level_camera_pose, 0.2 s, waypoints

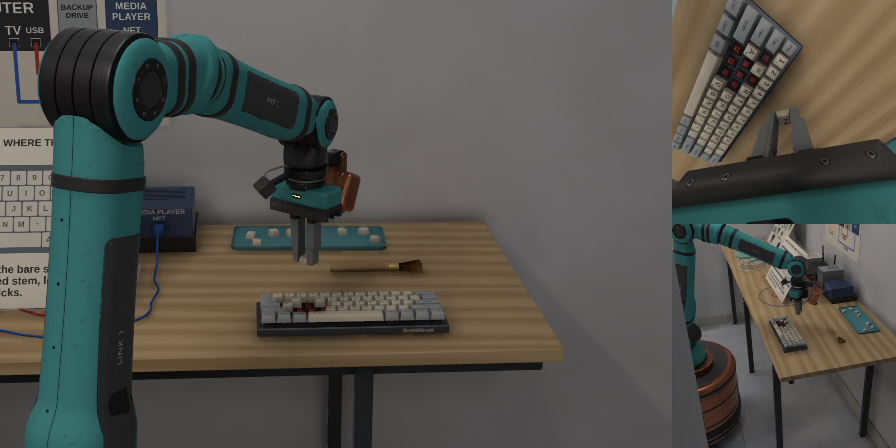R -40 641 1703, 0 100 1, -81 0 58, 17. Base. Camera 1486, 0 33 95, 100 -1 0
R490660676500600501419500558017 B500500500

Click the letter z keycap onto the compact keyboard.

R487662659500600500401500515012
